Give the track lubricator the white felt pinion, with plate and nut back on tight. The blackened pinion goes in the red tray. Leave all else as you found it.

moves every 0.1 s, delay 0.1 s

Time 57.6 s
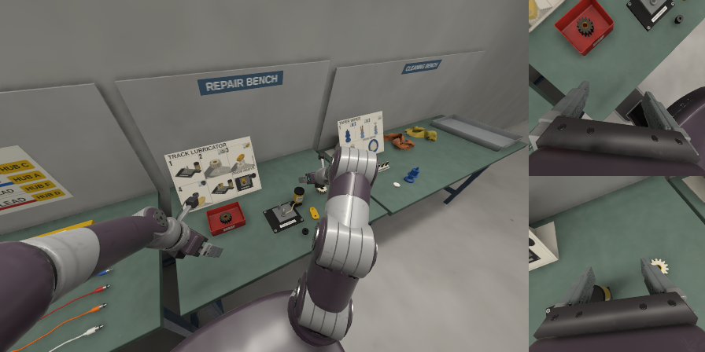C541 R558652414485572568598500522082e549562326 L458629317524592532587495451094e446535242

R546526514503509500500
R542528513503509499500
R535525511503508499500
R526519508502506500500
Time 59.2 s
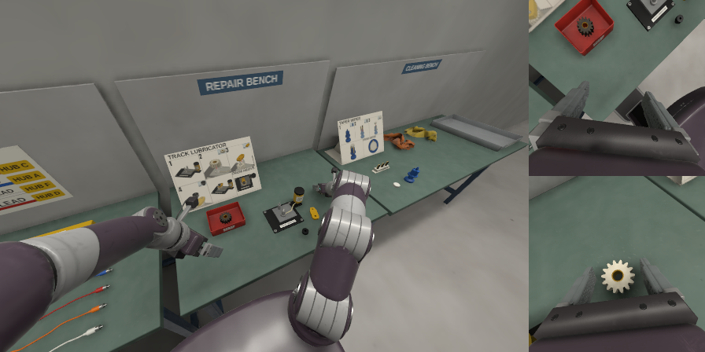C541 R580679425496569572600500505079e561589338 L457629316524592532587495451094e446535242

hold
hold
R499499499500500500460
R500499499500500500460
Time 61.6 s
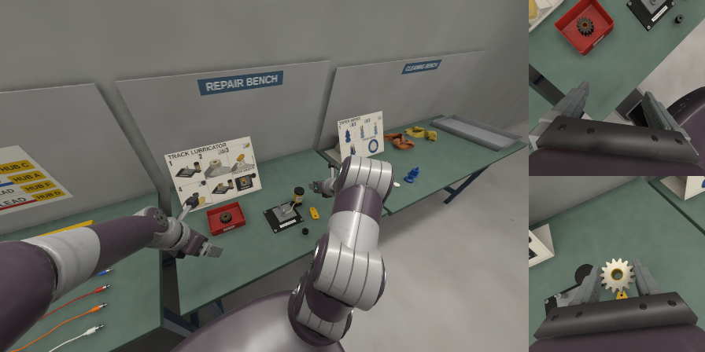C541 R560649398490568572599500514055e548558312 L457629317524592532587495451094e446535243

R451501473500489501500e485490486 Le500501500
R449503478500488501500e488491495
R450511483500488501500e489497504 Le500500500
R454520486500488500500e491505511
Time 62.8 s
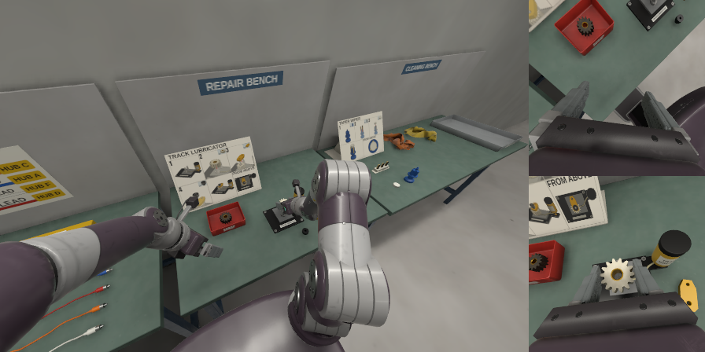C541 R523659381469569566590500543055e537558311 L458629317524592532587495451094e446536242

R499503500
R500506500
R500509499
R500510499
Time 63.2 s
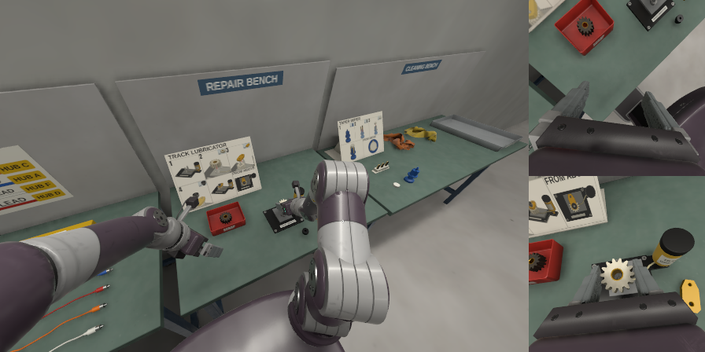C541 R522661381469569566590500543055e537559312 L458629317524592532587495451094e446536242

R500510499
R500509499
R500506499
hold
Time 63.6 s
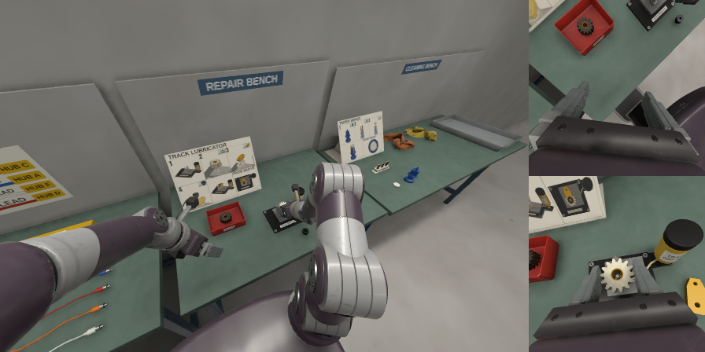C541 R522666381469568566590500543055e537563314 L458629317524592532587495451094e446536242

hold
hold
R499500499
R499503499501500501500
R499507499
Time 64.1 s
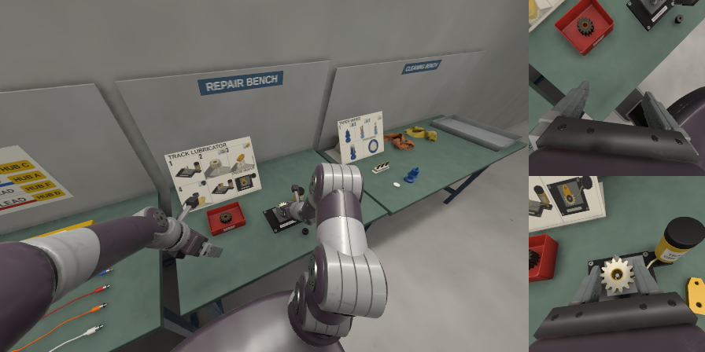C541 R522667381468568566590500543055e537564315 L458629317524592532587495451094e446536242

R500510499
R500512499
R500512500
R500509499
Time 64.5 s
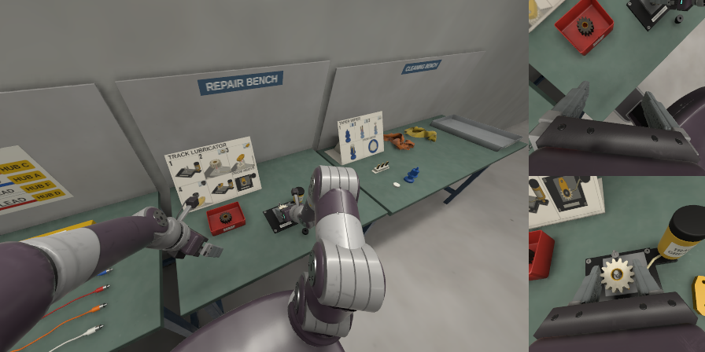C541 R522672381468568566590501543055e538567317 L458629317524592532587495451094e446536242

R499506499
hold
hold
hold
R500500499500500500521
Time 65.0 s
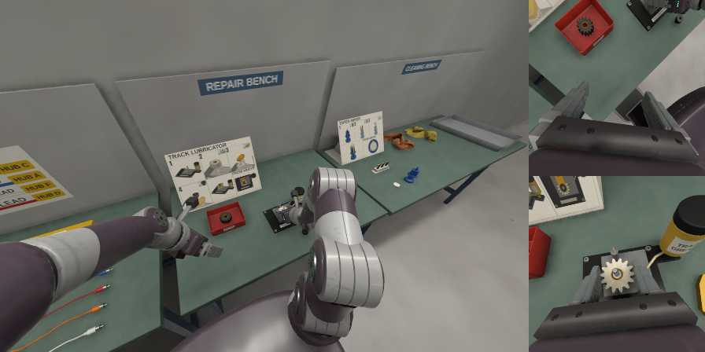C541 R522674381468568566590500543055e538570319 L458629317524592532587495451094e446536243

hold
hold
hold
R500492500
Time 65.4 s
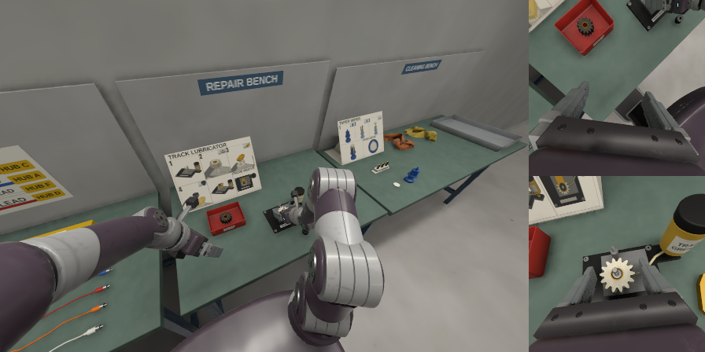C541 R522674381468568566590500543076e538570319 L458629317524592532587495451094e446536242

R499479500
R504469500500501500494
R513464500499502499500
R526473503498505499484
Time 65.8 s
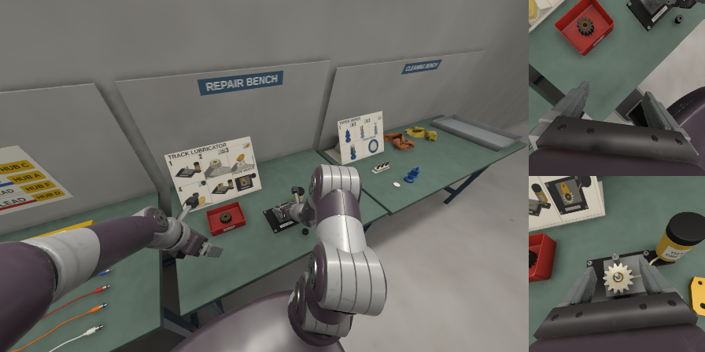C541 R523667381469568567591500542076e538564315 L458629317524592532587495451094e446536242

R538491505498508500500
R546506507498510500500
R548513507498511499500
R546517506497511498500
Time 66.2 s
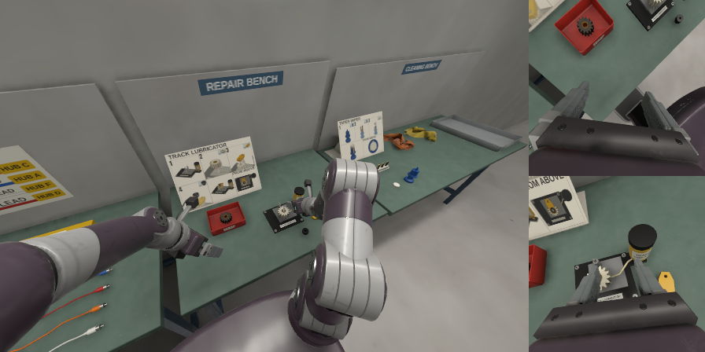C541 R538661384476570568595501533060e543560313 L458629317524592532587495451094e446536243

R544520505498510498500
R539520504498509499500
R531517503499507499500
R521511502499505499500
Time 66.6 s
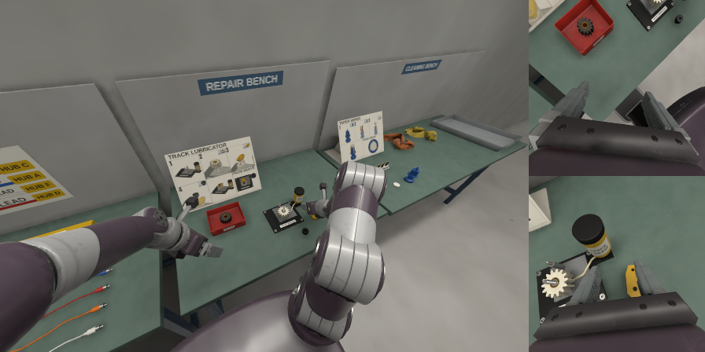C541 R556670386486572568598501519060e551566318 L457629317524592532587495451094e446536242

hold
hold
R499499498
hold
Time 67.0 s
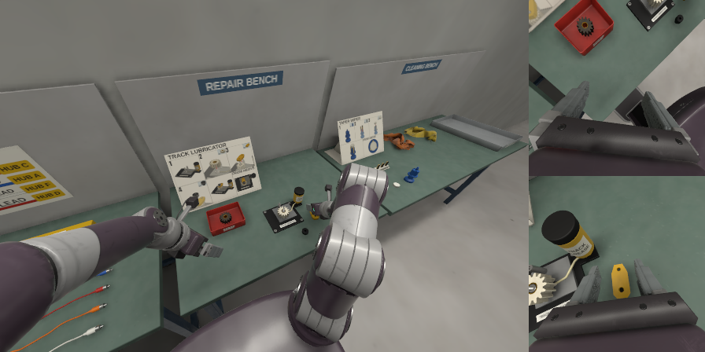C541 R561673387489573567599500515060e554569320 L457629317524592532587495451094e446536242

R500505500500501500494
R500513503
R500517503500501499500
R500515501
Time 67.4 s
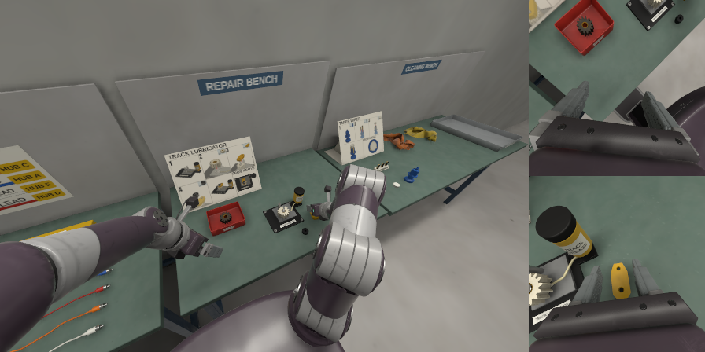C541 R562677388490573567599500514054e554573322 L457629317524592532587495451094e446536242

R499510499
hold
hold
hold
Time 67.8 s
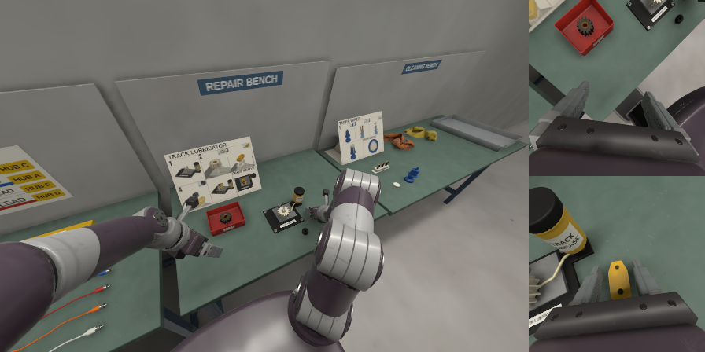C541 R561681388491573567599500514054e554575323 L457629317524592532587495451094e446536242

R500499499500500500460
R500499500500500500460
R500499500501500500461
hold
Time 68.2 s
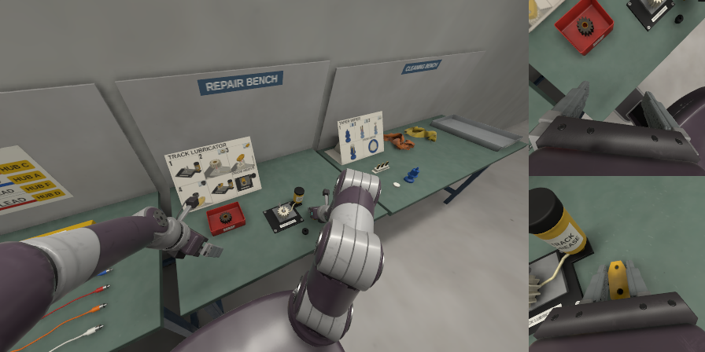C541 R562681388491573567599500514033e555575323 L457629317524592532587495451094e446536242

hold
R499499499
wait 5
R499499500
hold
hold
hold
R499485499
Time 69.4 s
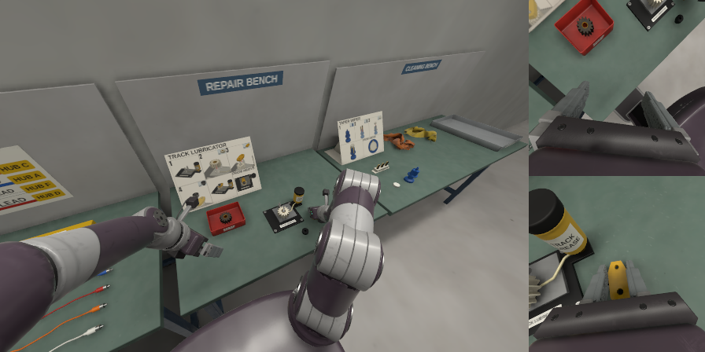C541 R561681388491573568599500514033e554575323 L457629317524592532587495451094e446536242

R496472498500500500500
R485465497500497500500
R474464495500493500500
R464467494500491500500
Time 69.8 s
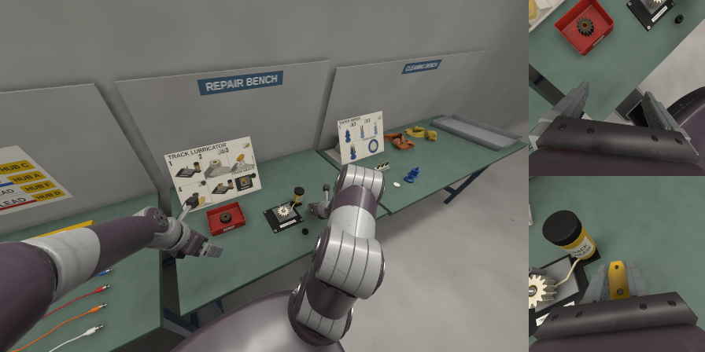C541 R557670388489573568599499516033e550565317 L457629317524592532587495451094e446536242

R458474495500490501500
R453481498500489501500
R451488500500489501500
R450494502500490501500
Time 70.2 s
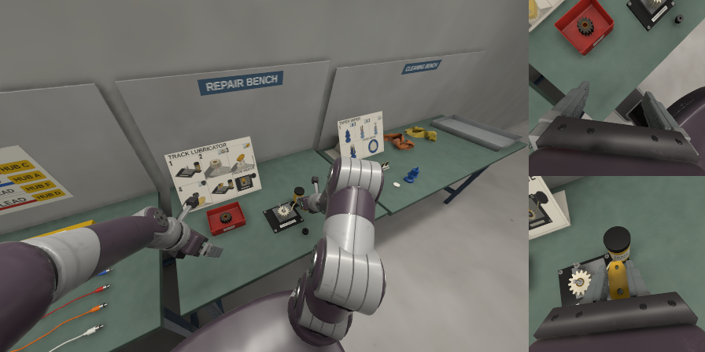C541 R540660386480573566595499530033e541558313 L458629317524592532587495451094e446536243

R451498502500490501500
R460503502500492500500
R472507501500495500500
R485505500500497501500
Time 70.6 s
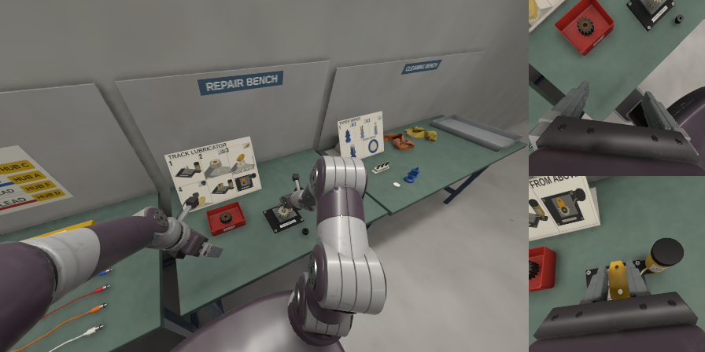C541 R523660387473573563591499541033e536559314 L458629317524592532587495451094e446536242

hold
R499499499
hold
hold
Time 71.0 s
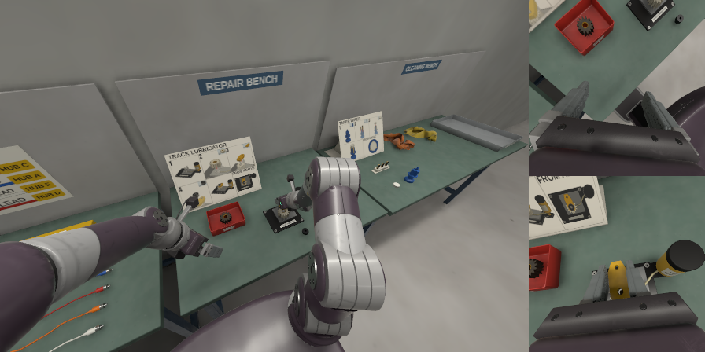C541 R519661387470573562590500543033e535560315 L458629317524592532587495451094e446536242

R500500499
R501502498
R501505498
R501507499
R500508499501500499500
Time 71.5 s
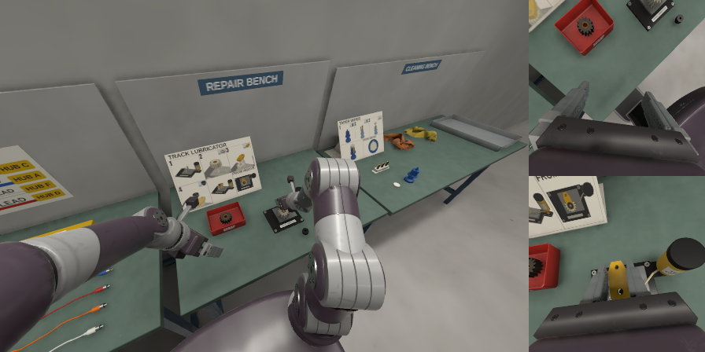C541 R520663387470573562590500543033e535561316 L458629317524592532587495451094e446536242

R500508499
R500508499
R500507499
R500506499
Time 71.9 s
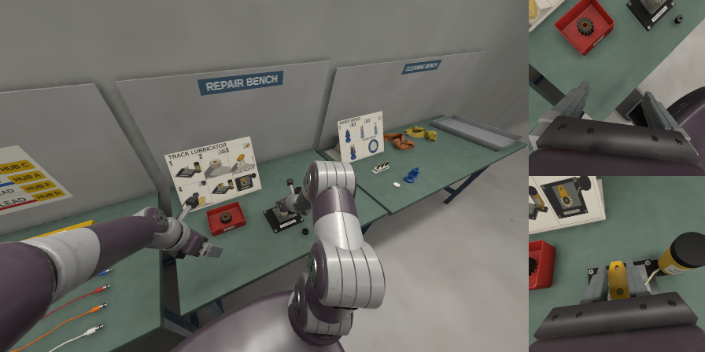C541 R520667387471573562590499543033e535565318 L458629317524592532587495451094e446536242

R500504499
hold
hold
R500499499
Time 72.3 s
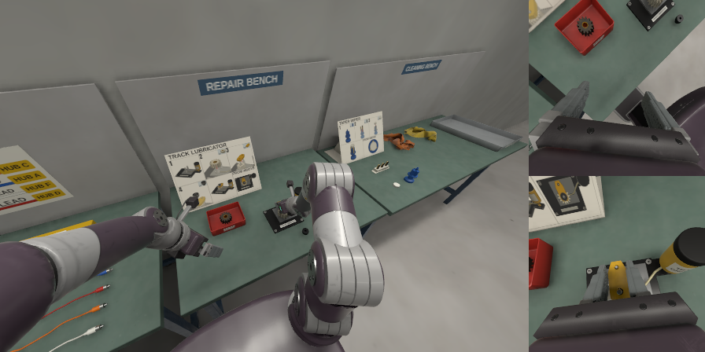C541 R520669387471573562590499543033e535565318 L458629317524592532587495451094e446536242

hold
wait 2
R500499499500500500521
hold
hold
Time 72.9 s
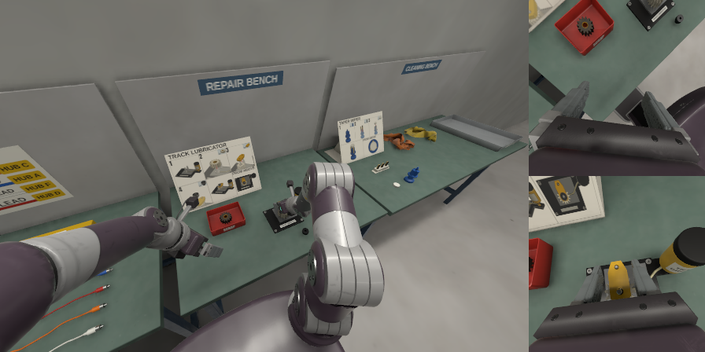C541 R520669387471573562590499543054e535565318 L458629317524592532587495451094e446536242

hold
R500494499
R501481497
R504475493499496498500
R510482485494487492500
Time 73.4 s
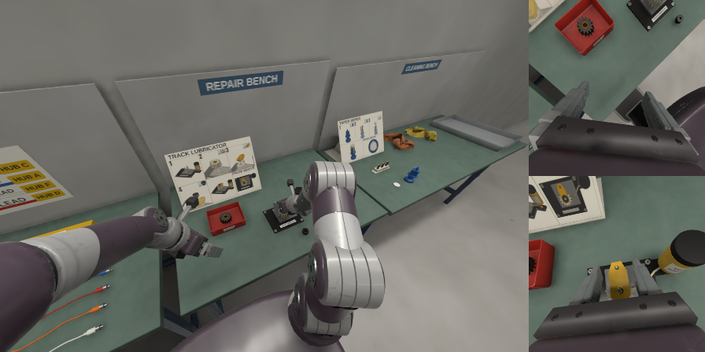C541 R520665387471573562590499543054e535563316 L458629317524592532587495451094e446536242

R515493480491478486500
R520500477490475484500
R522504475489474483500
R522507473489474483500
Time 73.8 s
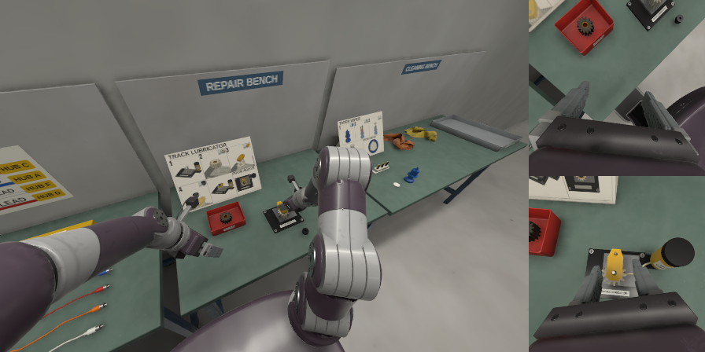C541 R526661379469583546574491566054e539553316 L458629317524592532587495451094e446536242

R522510473489475483500
R523513473489475483500
R524517473489474483500
R524520473489475483500
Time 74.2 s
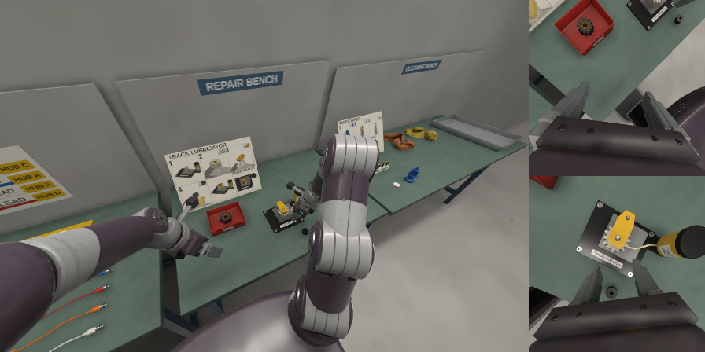C541 R536665368478595522541489590054e541550320 L458629317524592532587495451094e446536242

R523519475490477484500
R519515479491480487500
R513510486494486490500
R506505493497493494500
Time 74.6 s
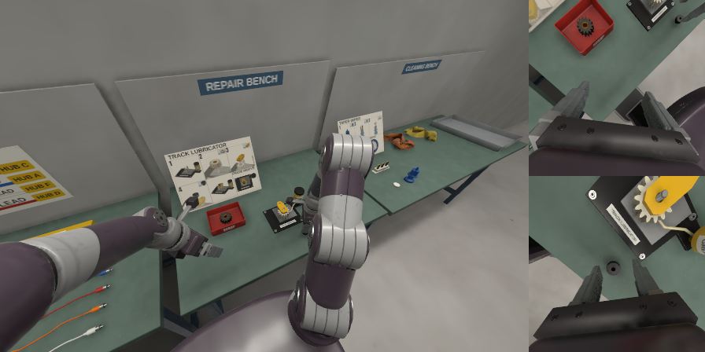C541 R546673358496600502504498600054e542553325 L458629317524592532587495451094e446536242

hold
hold
R500499499
hold
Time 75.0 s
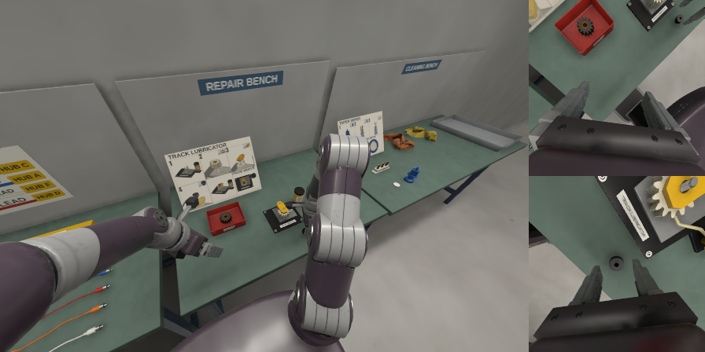C541 R547674357500600501500499600054e541554326 L458629317524592532587495451094e446536242

hold
R500500498
hold
R500499498
hold
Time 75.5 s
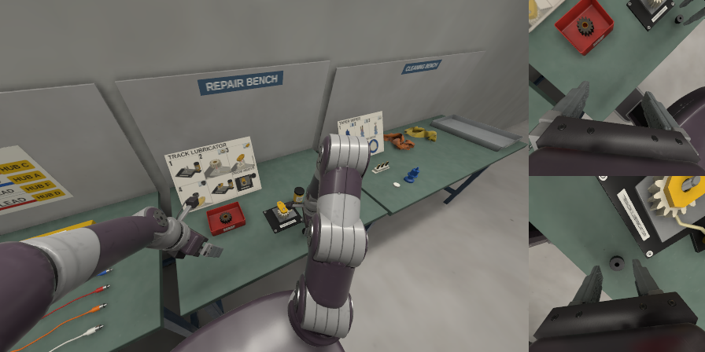C541 R547674356500600501500499600054e541554326 L458629317524592532587495451094e446536242

hold
R500510499500500500494
R500520500
R501520500
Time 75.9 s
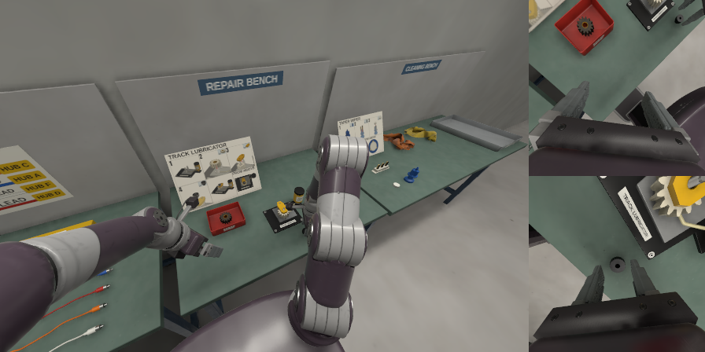C541 R547677356500600500500500600048e542555327 L458629317524592532587495451094e446536243

R500514499
R500507498
hold
hold
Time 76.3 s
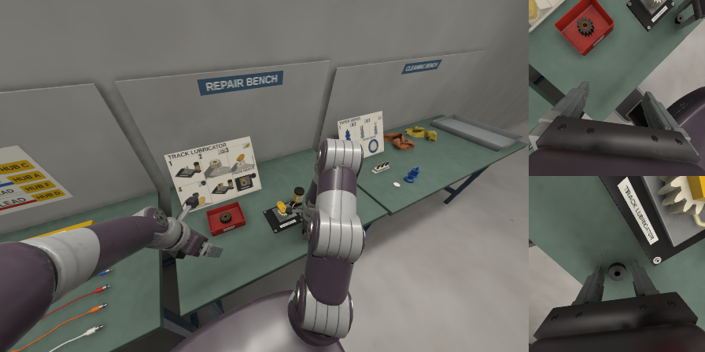C541 R547683356500600500500500600048e543560332 L458629317524592532587495451094e446536242

R499499500500500500460
R499499500500500500460
R500499499500500500460
R500499499500500500490
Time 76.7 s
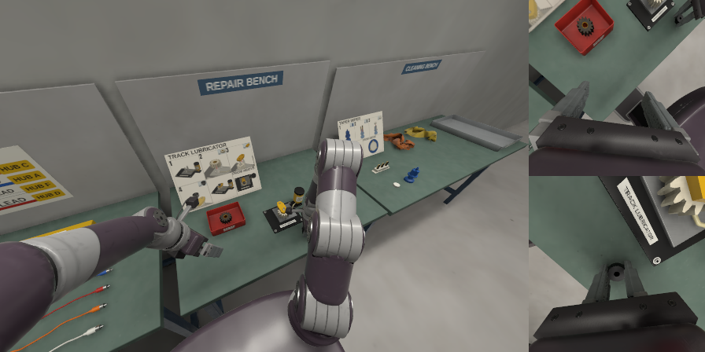C541 R547683356500600500500500600028e543560332 L458629317524592532587495451094e446536242

R500499499500500500490
R499499499500499500490
hold
hold
R500499499
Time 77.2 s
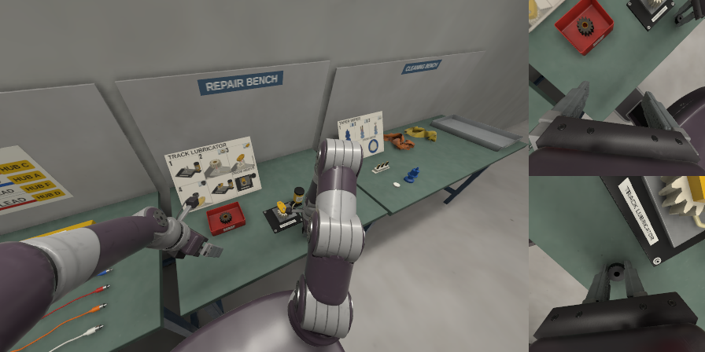C541 R547683356500600500499500600028e543560332 L458629317524592532587495451094e446536242

hold
hold
R500490499500488500500
R499480499500474500500
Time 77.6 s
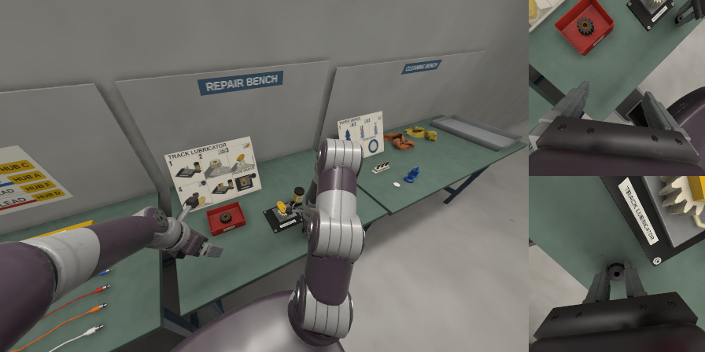C541 R547682356500600500497500600028e543560332 L458629317524592532587495451094e446536242

R498476500500461500500
R496477502500451499500
R494481504500447499500
R493485505500446499500
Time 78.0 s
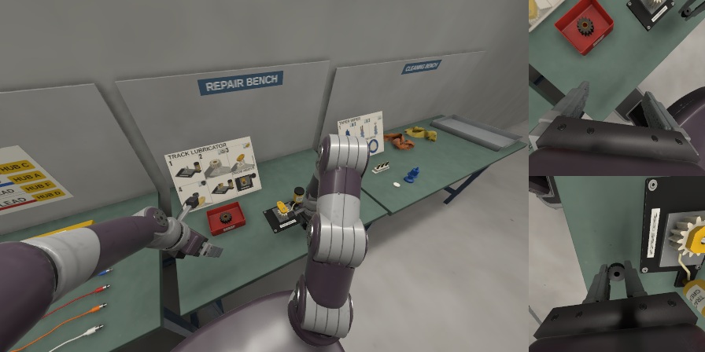C541 R546673358500600501438500579028e541554326 L458629317524592532587495451094e446536242

R492488507500446500500
R491488508499446500500
R490488508499446499500
R490489508500446499500
